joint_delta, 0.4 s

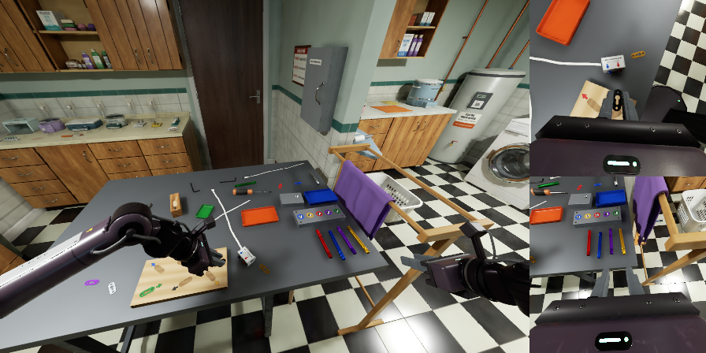R joints 44 120 -60 138 -25 -2 -79, 419 -359 1031, 65 17 -74, 26 -97 0, 30. L joints 33 67 -38 125 -68 -12 -105, 428 173 940, 27 -42 -87, -84 -55 0, 15. Torso joints 747. Base. Camera 141 7 1475, 81 6 -58, 8 -100 0

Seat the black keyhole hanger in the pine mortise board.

R499499501499499499500500 L379772522563677613491485 B500500500
